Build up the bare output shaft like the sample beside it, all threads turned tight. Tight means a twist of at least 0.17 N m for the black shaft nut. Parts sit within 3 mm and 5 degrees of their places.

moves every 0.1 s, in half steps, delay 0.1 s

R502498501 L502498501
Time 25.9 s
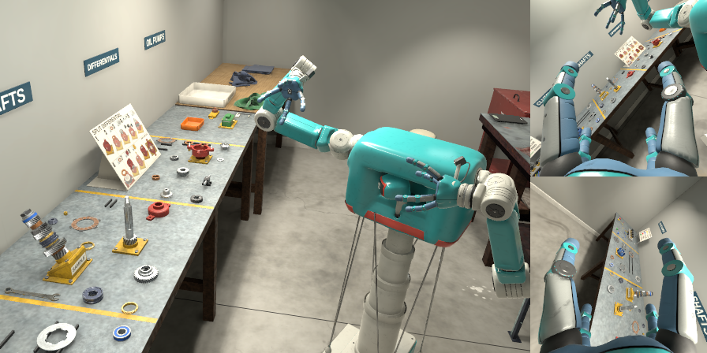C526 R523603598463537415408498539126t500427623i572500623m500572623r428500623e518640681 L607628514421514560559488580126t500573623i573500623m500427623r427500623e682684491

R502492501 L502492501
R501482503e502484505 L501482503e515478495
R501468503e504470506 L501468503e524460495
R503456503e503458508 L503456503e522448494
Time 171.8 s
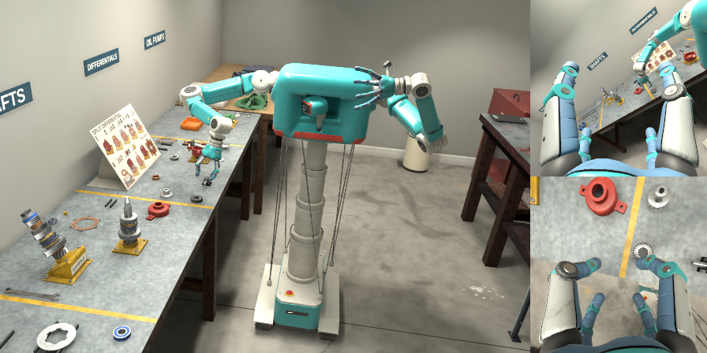C526 R456702669473595483565531569066t500460623i540500623m500539623r461500623e434643737 L592597643402514513512488599126t500573623i573500623m500427623r427500623e677648661

B491500500
hold
hold
R503522510
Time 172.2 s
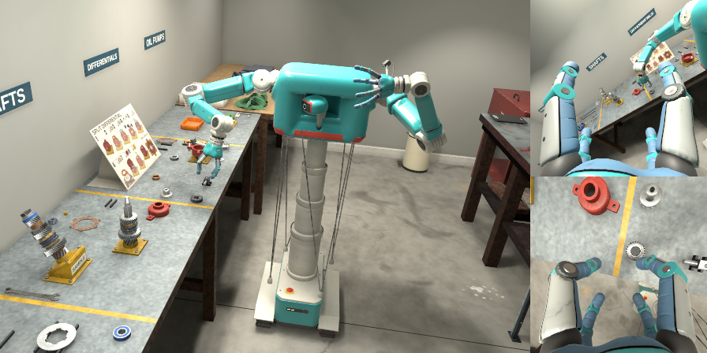C526 R457702672473595484565531569066t500460623i540500623m500539623r461500623e434643743 L593597646402514513512488599126t500573623i573500623m500427623r427500623e678648666

R503546525
R504564532
R505572530
R504566528
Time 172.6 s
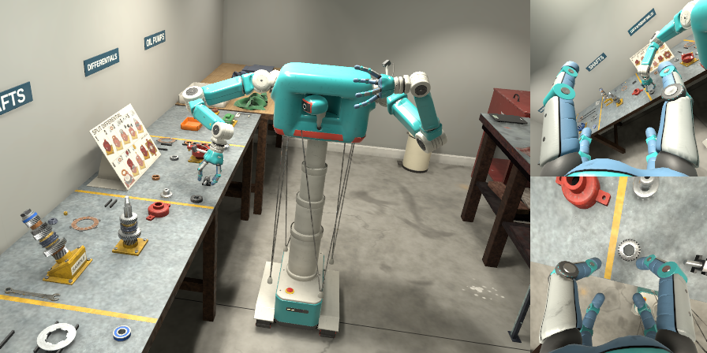C526 R457711676473595484565531569066t500460623i540500623m500539623r461500623e435647745 L593597646402514513512488599126t500573623i573500623m500427623r427500623e678648666

R504548523500502500500
R503524514
R500506506
hold
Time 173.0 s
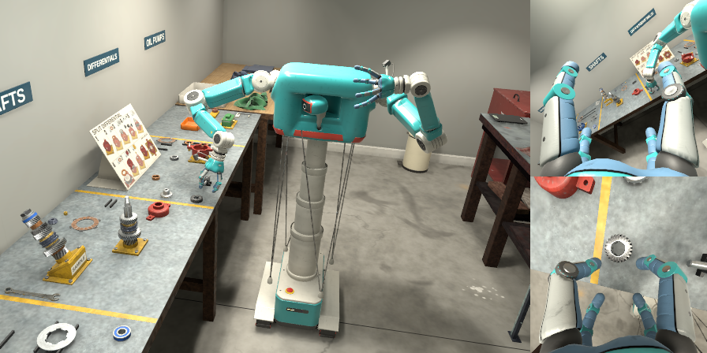C526 R458722680473595484566531569066t500460623i540500623m500539623r461500623e436651748 L593597646402514513512488599126t500573623i573500623m500427623r427500623e678648666

hold
R482504497506500490500
R464512492514500477500
R454514490517500470500
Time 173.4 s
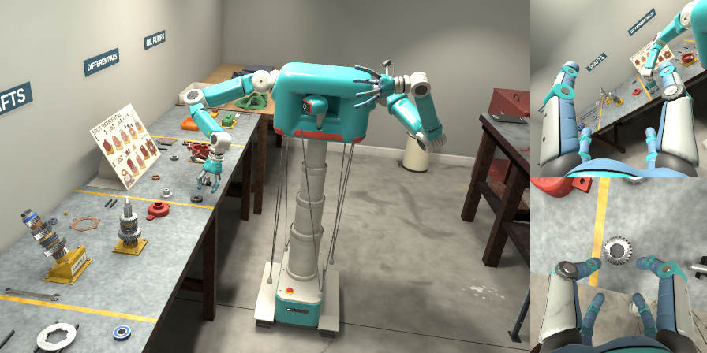C526 R455724680478597488567524570066t500460623i540500623m500539623r461500623e436651748 L593597646402514513512488599126t500573623i573500623m500427623r427500623e678648666

R454516490517498470500
R464524492512498475500
R476532495508500481500
R487536499
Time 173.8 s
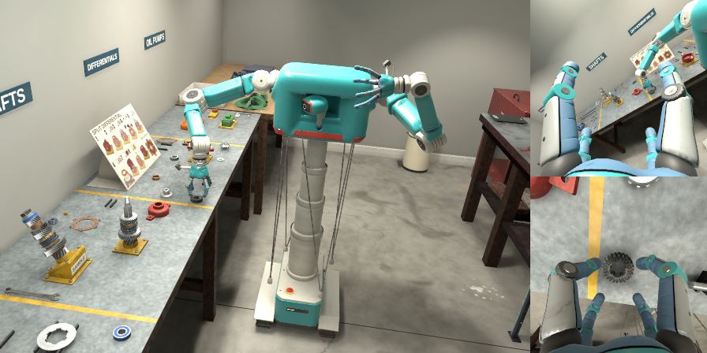C526 R447729678498600499570502572066t500460623i540500623m500539623r461500623e436650746 L593597646402514513512488599126t500573623i573500623m500427623r427500623e678648666

R496536500
R499522502
R502506501500500500500
hold
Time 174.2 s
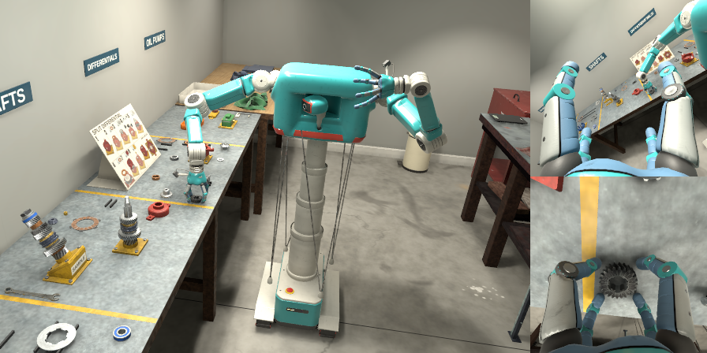C526 R446736678500600499570500571066t500460623i540500623m500539623r461500623e438654745 L593597646402514513512488599126t500573623i573500623m500427623r427500623e678648666

hold
Rt500504500i496500500m500496500r504500500
Rt500512500i488500500m500488500r512500500
Rt500512500
Rt500504499i494500499m500494499r506500499
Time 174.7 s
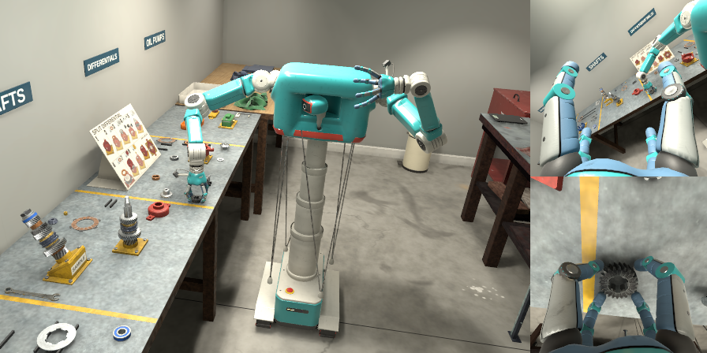C526 R446736678500600499570500571054t500467624i534500623m500534623r466500623e438654744 L593597646402514513512488599126t500573623i573500623m500427623r427500623e678648666

Rt500515494i479500492m500479492r521500492
Rt500526486i464500480m500464480r536500480
R499492502t500534480i456500469m500456469r544500469
R499468502t500534480i456500469m500456468r544500468
R498444499i456500469m500456468
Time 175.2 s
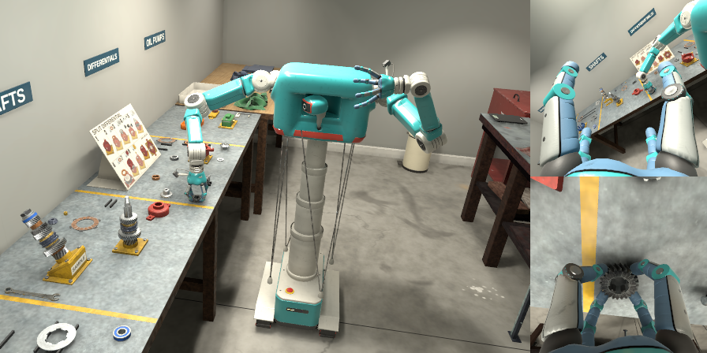C526 R446736678500600500570500571045t500471622i529500622m500529622r471500622e438654744 L593597646402514513512488599126t500573623i573500623m500427623r427500623e678648666

R493428495498506504500
R486422492497514507500
R476416484493522512500
R468410478489528515500
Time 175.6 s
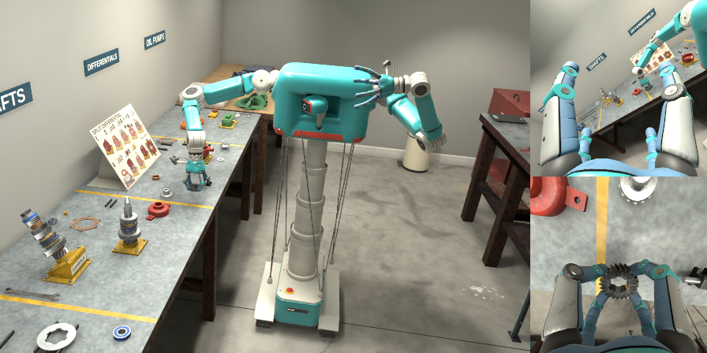C526 R444720676496600498575505566044t500471622i529500622m500529622r471500622e435646746 L593597646402514513512488599126t500573623i573500623m500427623r427500623e678648666

R464404477489530515500
R464404477489532515500
R464406477489532517500
R465406475489530517500
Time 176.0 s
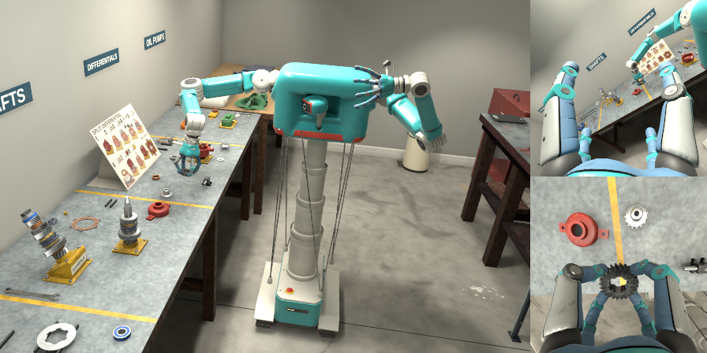C526 R435700670483598492587519546044t500471622i529500622m500529622r471500622e432636746 L593597646402514513512488599126t500573623i573500623m500427623r427500623e678648666

R465406475491530518500
R464410477491530516500
R469420481490528513500
R476436486491522511500
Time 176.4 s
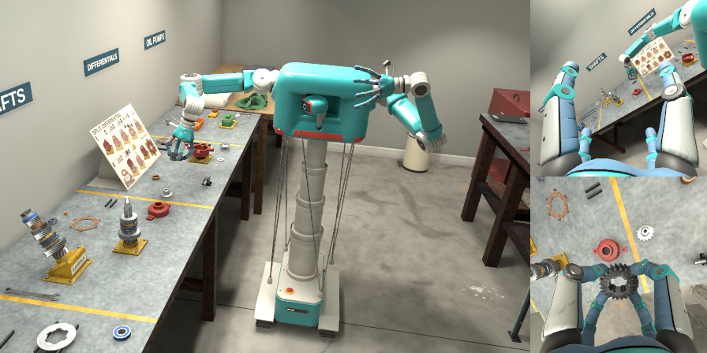C526 R427680664468594490591533523044t500471622i529500622m500529622r471500622e432630742 L593597646402514513512488599126t500573623i573500623m500427623r427500623e678648666

R486462492
R496486498499502502500
hold
hold
hold
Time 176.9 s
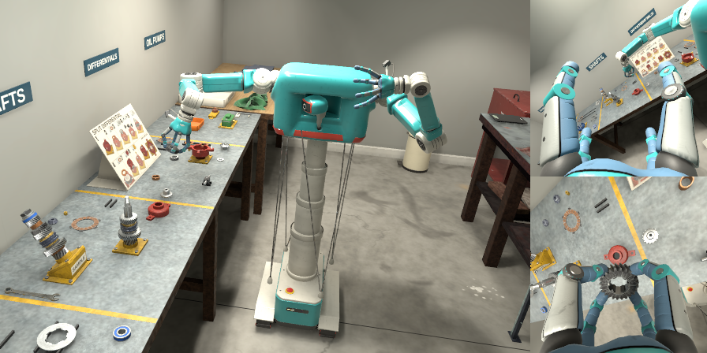C526 R424674663464593490591537516044t500471622i529500622m500529622r471500622e432627740 L593597646402514513512488599126t500573623i573500623m500427623r427500623e678648666

hold
B502500500
B510500500
B520500500
B530500500
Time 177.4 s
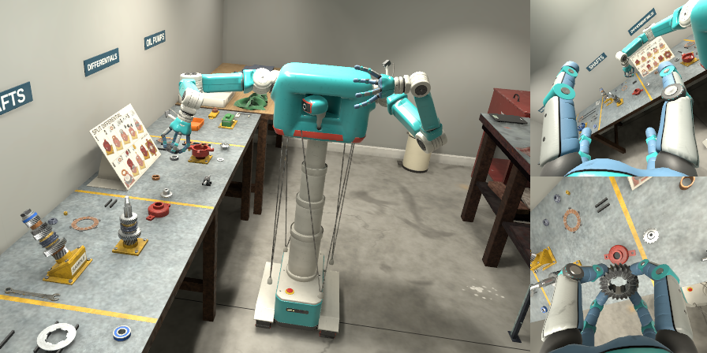C526 R424674662464593490591537516044t500471622i529500622m500529622r471500622e432628738 L592597645402514513512489599126t500573623i573500623m500427623r427500623e678648664

B540500500
B548500499
B555500499
B561500499
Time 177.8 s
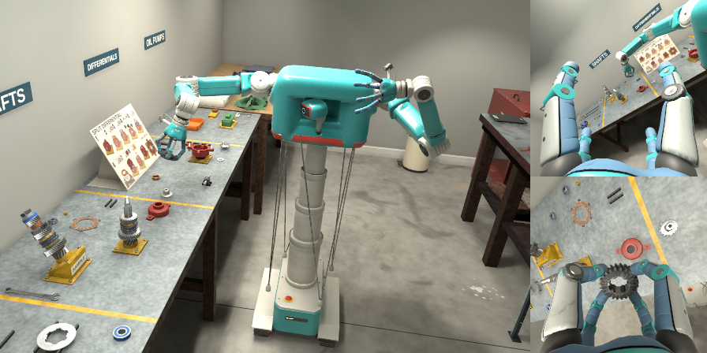C526 R422674647464593490591537516044t500471622i529500622m500529622r471500622e430628721 L590597630402514513512488599126t500573623i573500623m500427623r427500623e675648647

B564500499
B566500499
B566500499
B563500498
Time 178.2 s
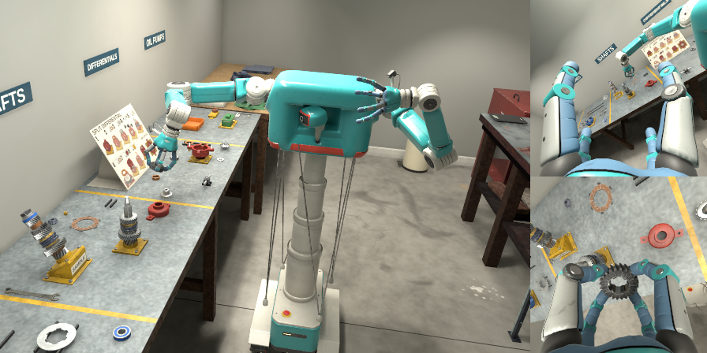C526 R418674617464593490591537516044t500471622i529500622m500529622r471500622e425628694 L586597599402514513512488599126t500573623i573500623m500427623r427500623e671648619

B558500498
B553500499
B546499499
B537499499
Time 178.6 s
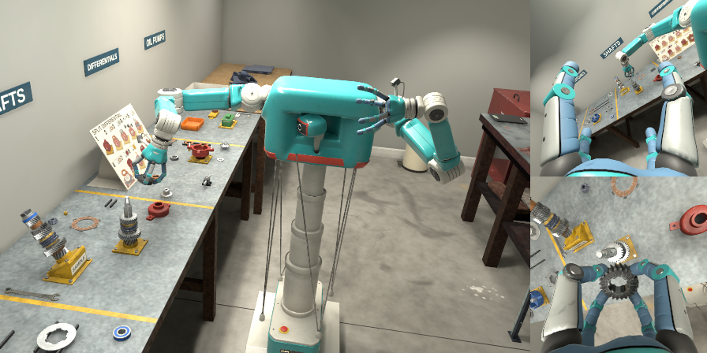C526 R413674591464593490592537516044t500471622i529500622m500529622r471500622e422627669 L581597574402514514512488599126t500573623i573500623m500427623r427500623e667648594

B527499502
B516499504
hold
hold
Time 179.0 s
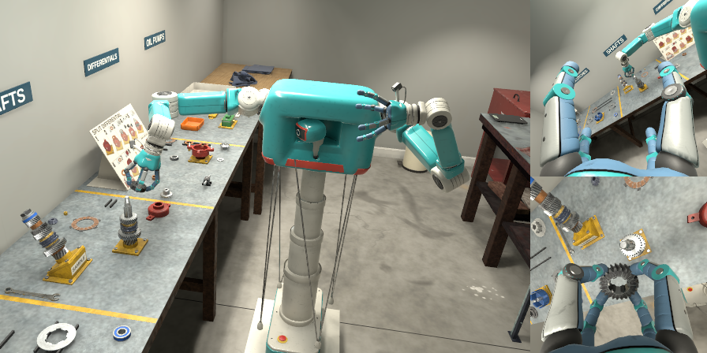C526 R411674580464593490592537515044t500471622i529500622m500529622r471500622e420627658 L579597562402514514513488598126t500573623i573500623m500427623r427500623e665648581

hold
hold
hold
hold
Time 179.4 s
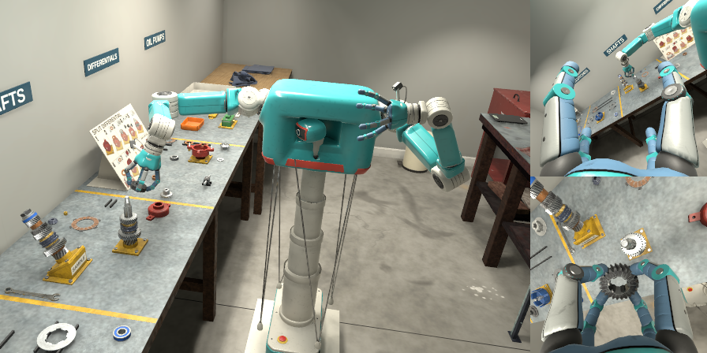C526 R411674580464593490592537515044t500471622i529500622m500529622r471500622e420627656 L579597562402514514512488599126t500573623i573500623m500427623r427500623e665648581

hold
hold
hold
hold
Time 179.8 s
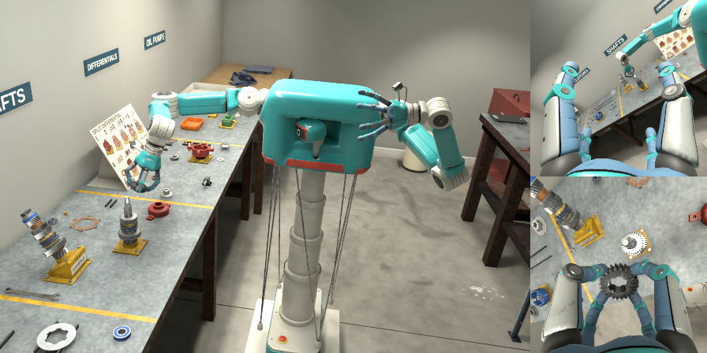C526 R412674579464593490591537516044t500471622i529500622m500529622r471500622e420628656 L580597562402514514512488599126t500573623i573500623m500427623r427500623e665648581

R497500501501500492500
R494504504505500483500
R492508503506500474500
R490510503507500473500
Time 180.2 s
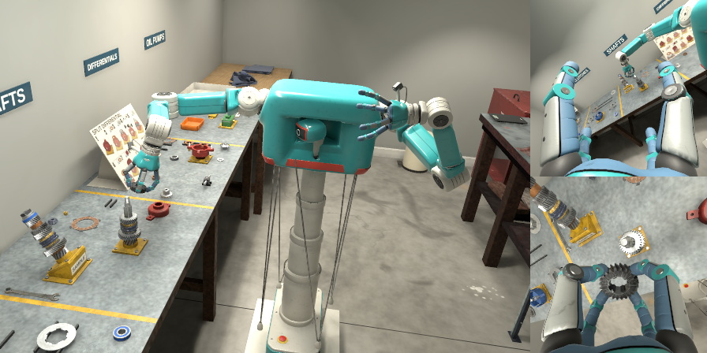C526 R411675580470595492594531516044t500471622i529500622m500529622r471500622e420628656 L580597562402514514512488599126t500573623i573500623m500427623r427500623e665648581

R488512502508498471500
R490512503508498471500
R492508503505500476500
R493506501505500483500
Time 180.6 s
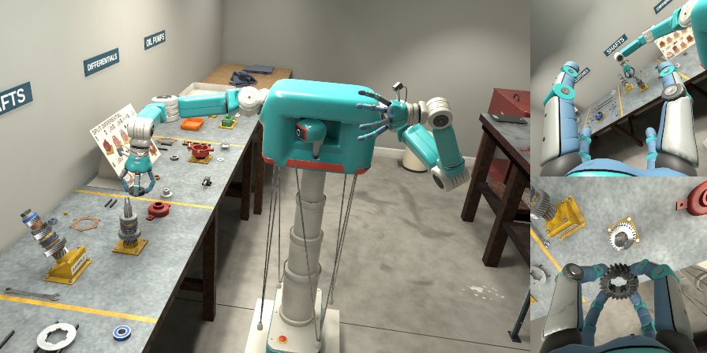C526 R409678580492600498598509518044t500471622i529500622m500529622r471500622e421630653 L580597562402514514512488599126t500573623i573500623m500427623r427500623e665648581

R497502503504500491500
hold
hold
R481500514
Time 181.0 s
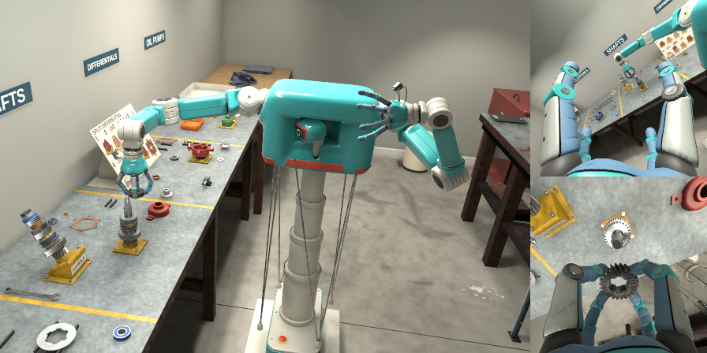C526 R408680580500600500598500518044t500471622i529500622m500529622r471500622e421632651 L580597562402514514512488599126t500573623i573500623m500427623r427500623e665648581

R463508526
R459512531498500499500
R463512528
R477516519
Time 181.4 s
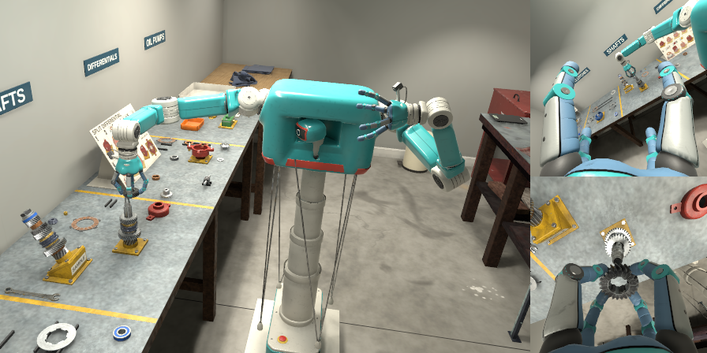C526 R402682584500600500598500518044t500471622i529500622m500529622r471500622e420631654 L580597562402514514512488599126t500573623i573500623m500427623r427500623e665648581

R492522510
R497524503
R499524502
R502524501
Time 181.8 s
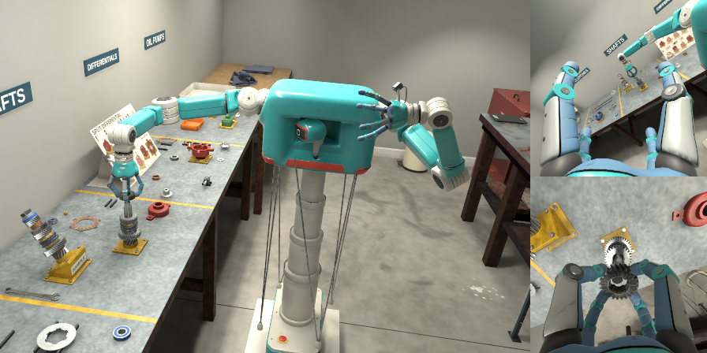C526 R399687586500600500598500518044t500471622i529500622m500529622r471500622e420633656 L580597562402514514512488599126t500573623i573500623m500427623r427500623e665648581

R502522501
R501518503
R501516503t500532481r544500467
R501514503
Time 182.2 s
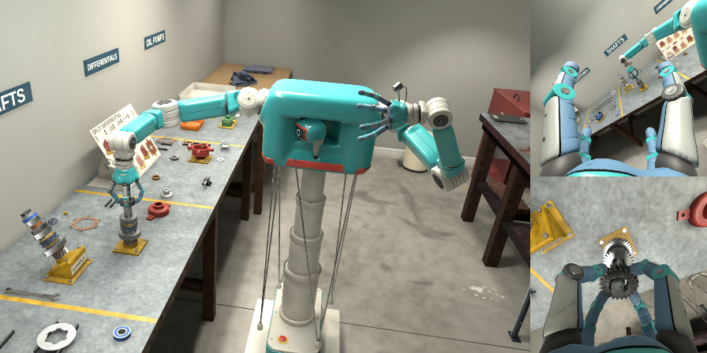C526 R399692586500600500598500518044t500471622i529500622m500529622r471500622e421635656 L580597562402514514512488599126t500573623i573500623m500427623r427500623e665648581

R501514503
R501508503
hold
hold
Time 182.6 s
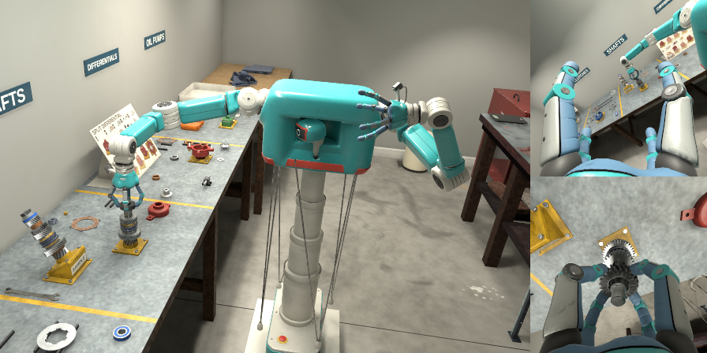C526 R399696586500600500598500518044t500471622i529500622m500529622r471500622e421637655 L580597562402514514512488599126t500573623i573500623m500427623r427500623e665648581

hold
R501512503
R501528503
R501530503
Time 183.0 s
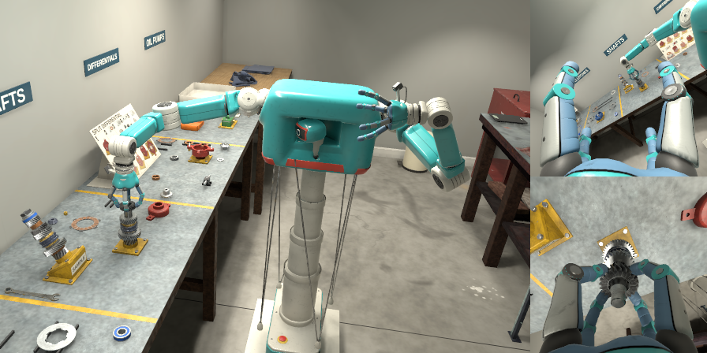C526 R399697586500600500598500518044t500471622i529500622m500529622r471500622e421638655 L580597562402514514512488599126t500573623i573500623m500427623r427500623e665648581

R501522503
R501514503
R501512503
hold
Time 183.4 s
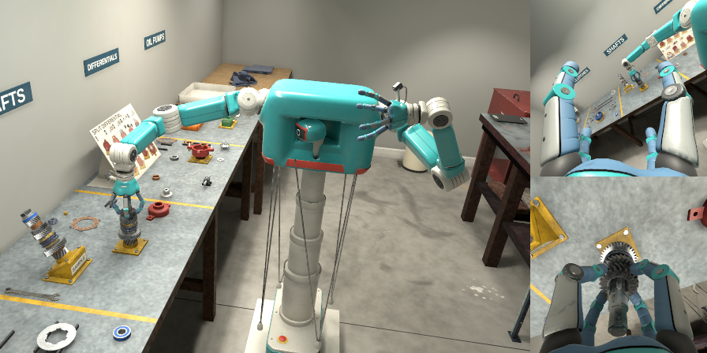C526 R399703586500600500598500518044t500471622i529500622m500529622r471500622e422640655 L580597562402514514512488599126t500573623i573500623m500427623r427500623e665648581

R501500503
hold
hold
R501498503t500518493i474500488m500474488r526500488
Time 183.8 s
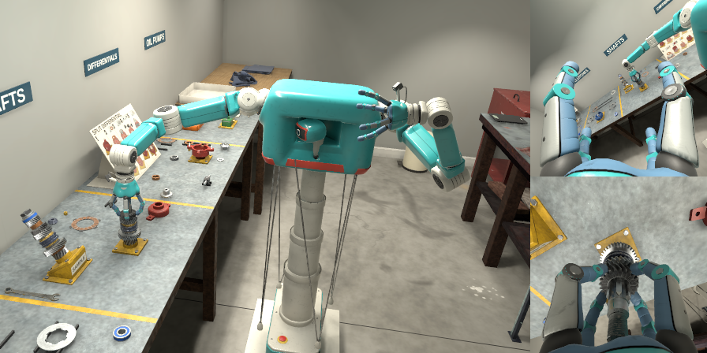C526 R399704586500600500598500518044t500471622i529500622m500529622r471500622e422641655 L580597562402514514512488599126t500573623i573500623m500427623r427500623e665648581

Rt500501500i499500500m500499500r501500500
Rt500499500i501500500m500501500r499500500
R501498503t500498500i502500500m500502500r498500500
Rt500497500i503500500m500503500r498500500
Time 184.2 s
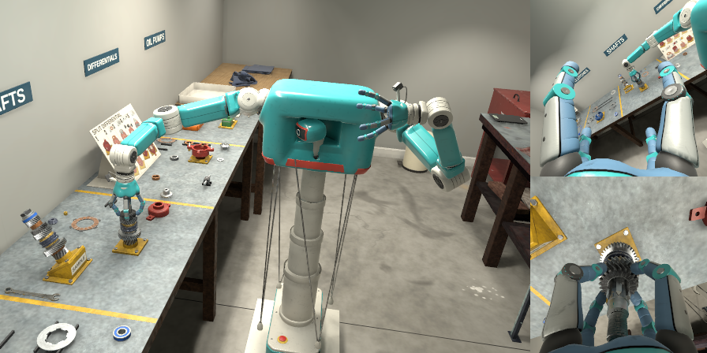C526 R399704586500600500598500518048t500469622i531500622m500531622r469500622e422641655 L580597562402514514512488599126t500573623i573500623m500427623r427500623e665648581

Rt500493500i507500500m500507500r493500500
Rt500491500i508500500m500508500r491500500
Rt500494501i506500501m500506501r493500501
hold
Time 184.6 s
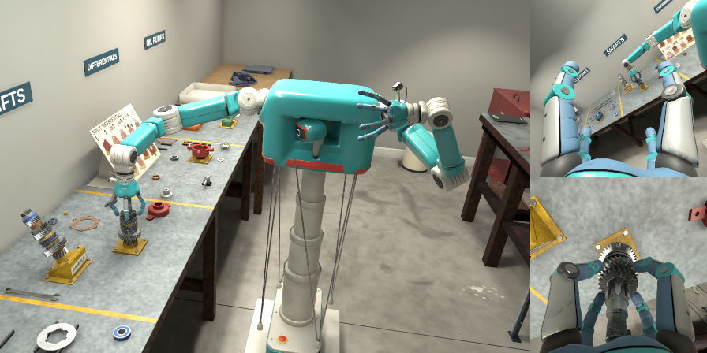C526 R399704586500600500598500518060t500463622i536500622m500536622r464500622e422641655 L580597562402514514512488599126t500573623i573500623m500427623r427500623e665648581

hold
hold
hold
R500494500
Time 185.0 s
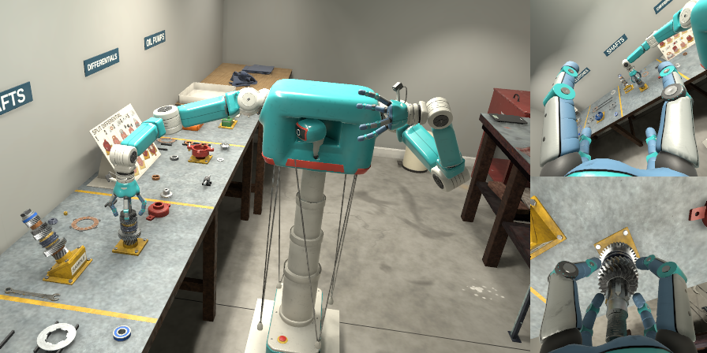C526 R399704586500600500598500518066t500460623i540500623m500539623r460500623e422641655 L580597562402514514512488599126t500573623i573500623m500427623r427500623e665648581

hold
R501494503
hold
hold
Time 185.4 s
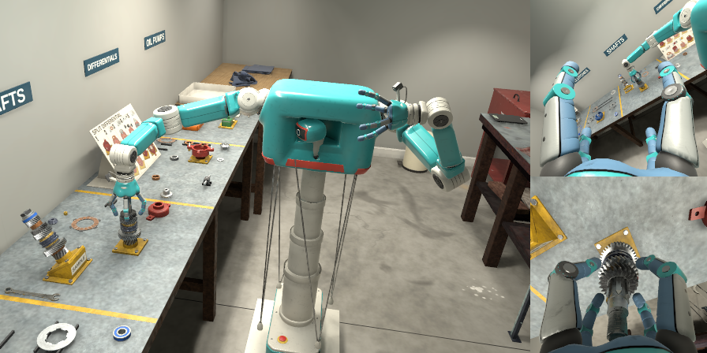C526 R399704586500600500598500518066t500460623i540500623m500539623r460500623e422641655 L580597562402514514512488599126t500573623i573500623m500427623r427500623e665648581

hold
R499470502t500505500i495500500m500495500r505500500
R499440502
R499416502t500505500i495500500m500495500r505500500
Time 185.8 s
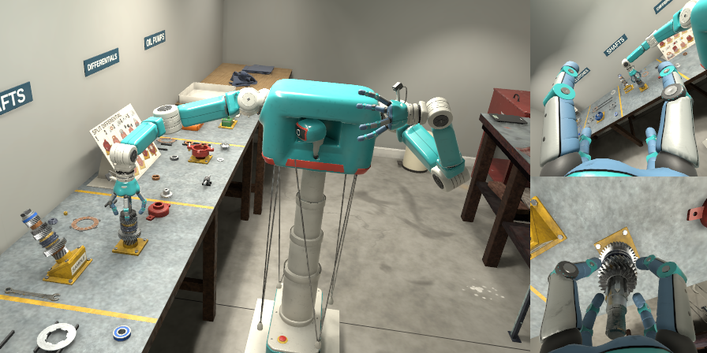C526 R399702586500600500598500518065t500461623i539500623m500539623r460500623e422640655 L580597562402514514512488599126t500573623i573500623m500427623r427500623e665648581

R500408504499500502500t500504500i495500500m500495500r505500500
R494416515500498506500t500509498i488500497m500487497r513500497
R485436531501498513500t500502500i498500500m500498500r503500500
R474462548502498522500
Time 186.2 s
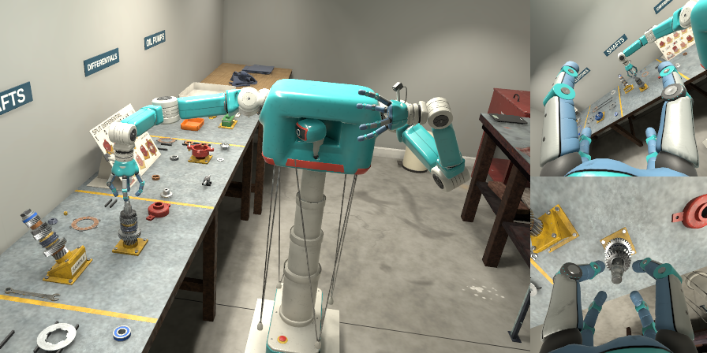C526 R398684588498600499598502518051t500468623i532500623m500532623r467500623e420631658 L580597562402514514512488599126t500573623i573500623m500427623r427500623e665648581

R467482560501496529500
R465490565502496533500
R465494564502496531500e504428558
R472494553502496527500e509430542
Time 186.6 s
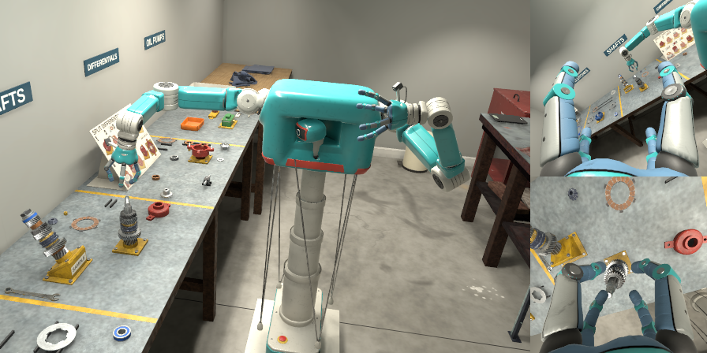C526 R391678600477597500595522521051t500468623i532500623m500532623r468500623e418620670 L580597562402514514512488599126t500573623i573500623m500427623r427500623e665648581

R478494543501496520500e509446530
R488496523500498511500e507470516
hold
R499498502
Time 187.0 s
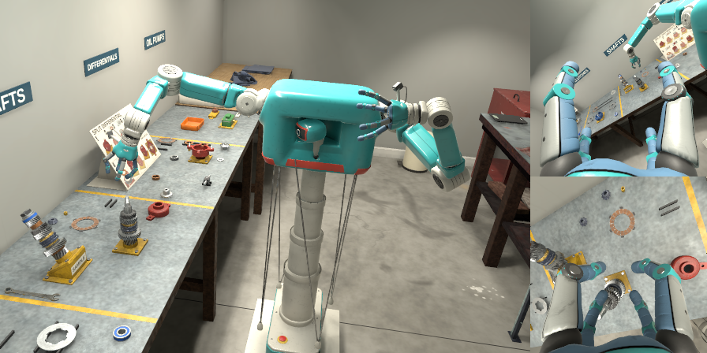C526 R386678609463593500590536523051t500468623i532500623m500532623r468500623e420608677 L580597562402514514512488599126t500573623i573500623m500427623r427500623e665648581

hold
hold
B495500500
B486500500
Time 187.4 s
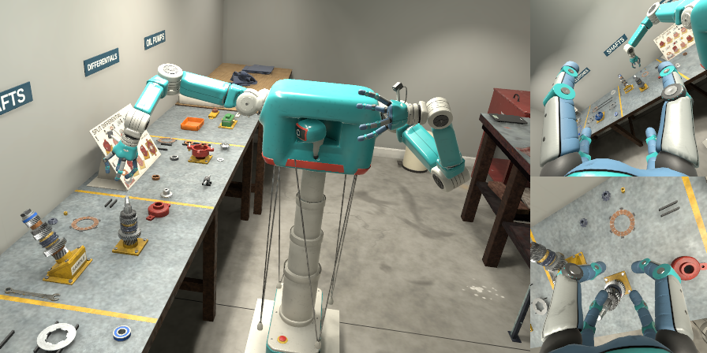C526 R386678609463593500590536523051t500468623i532500623m500532623r468500623e420608677 L580597562402514514512488599126t500573623i573500623m500427623r427500623e665648581

B476500499
B466501496
R501496507 B457501494
B450502493
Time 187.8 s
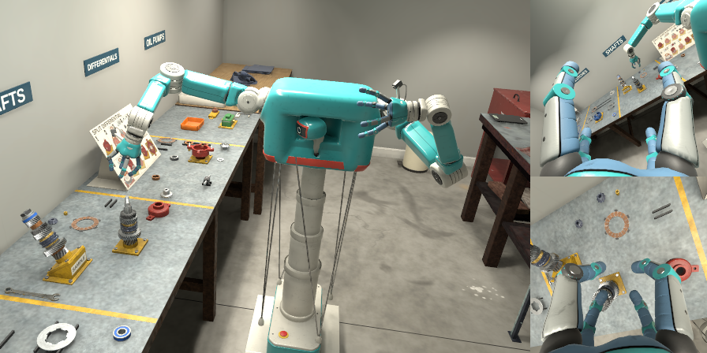C526 R387678617463593500590536524051t500468623i532500623m500532623r468500623e421608686 L582597572402514513511488599126t500573623i573500623m500427623r427500623e668648592

B444502493
B439502495
B435502496
B433502496
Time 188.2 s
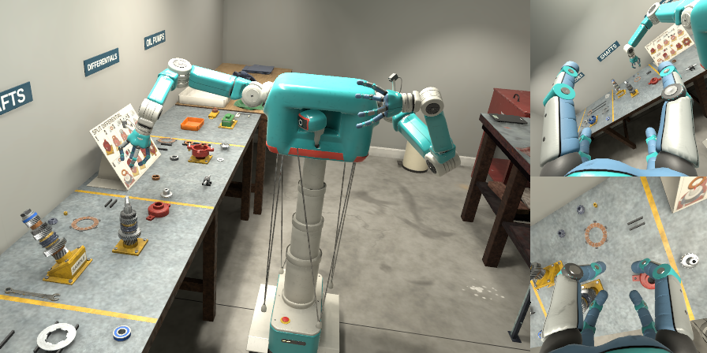C526 R391678642463593500590536524051t500468623i532500623m500532623r468500623e425608711 L585597596402514513512488599126t500573623i573500623m500427623r427500623e671648616

B433502497
B434502498
B437501499
B442501500
